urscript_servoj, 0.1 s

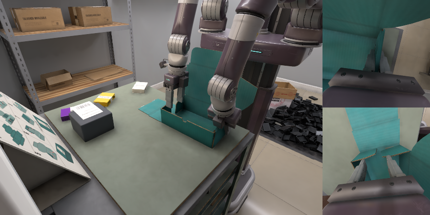R joints -14 26 56 75 -2 22 -76, 425 -99 92, 2 0 -100, -100 -3 -2, 58. L joints -10 69 4 89 8 45 6, 381 108 42, -45 -2 -89, -5 100 0, 13. Torso joints 857. Base. Camera 925 315 449, -61 -60 -51, -70 71 1
servoj([-0.2480, 0.4549, 0.9732, 1.3112, -0.0278, 0.3799, -1.3254]) # right
rq_move(97) # right
servoj([-0.1756, 1.2119, 0.0646, 1.5515, 0.1480, 0.7776, 0.0973]) # left
rq_move(219) # left
set_torso([0.857])
set_base([0.000, 0.000, 0.0000])

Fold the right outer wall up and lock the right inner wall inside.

servoj([-0.2474, 0.4600, 0.9720, 1.3061, -0.0261, 0.3787, -1.3274]) # right
servoj([-0.1749, 1.2429, 0.0667, 1.5259, 0.1487, 0.7725, 0.0955]) # left
rq_move(231) # left
set_base([0.000, 0.000, -0.0002])
